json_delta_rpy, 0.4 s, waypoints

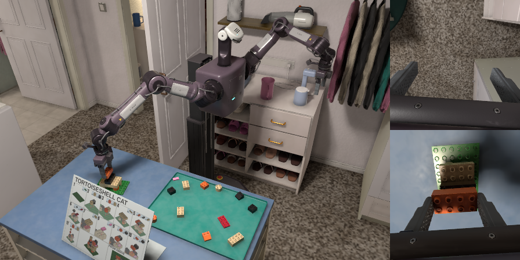R -199 -714 950, 1 0 -100, -40 92 0, 62. L 491 322 1138, 0 0 -100, 0 100 0, 110. Base. Camera 883 -1458 2036, -48 67 -57, 82 57 -3

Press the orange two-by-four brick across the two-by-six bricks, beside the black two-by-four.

{"right": {"position": {"x": -25.6, "y": -6.4, "z": -13.7}, "rotation": {"roll": 0.0, "pitch": 0.5, "yaw": -0.6}, "grip": 0.48}, "left": {"position": {"x": 0.0, "y": -0.1, "z": 0.1}, "rotation": {"roll": 0.1, "pitch": 0.0, "yaw": 0.0}}}
